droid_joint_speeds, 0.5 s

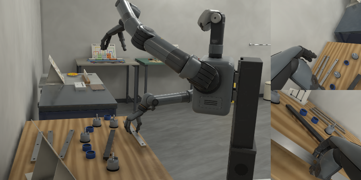R joints 6 51 -31 112 47 -50 4, 510 -209 53, -4 6 -100, 82 57 0, 24, tips 17 28 123, 25 68 124, 6 69 124, -15 69 121. L joints 116 29 -66 56 -102 91 -129, 599 -97 567, 0 0 -100, -100 0 0, 96, tips 17 13 122, 29 -106 123, 6 -107 125, -18 -107 121. Torso joints 736. Base. Camera -30 1485 712, 29 -93 -22, -95 -31 3

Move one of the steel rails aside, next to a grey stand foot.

[0.32, 0.16, 0.17, -0.70, 0.82, 0.01, -0.77, 0.90, 0.000, 0.000, 0.000, 0.000, 0.000, 0.000, 0.000, 0.000, 0.000, 0.000, 0.000, 0.000, 0.00, 0.01, 0.00, 0.01, 0.00, 0.00, 0.00, 0.00, 0.000, 0.000, 0.000, 0.000, 0.000, 0.000, 0.000, 0.000, 0.000, 0.000, 0.000, 0.000, 0.000, 0.000, 0.000, 0.000]
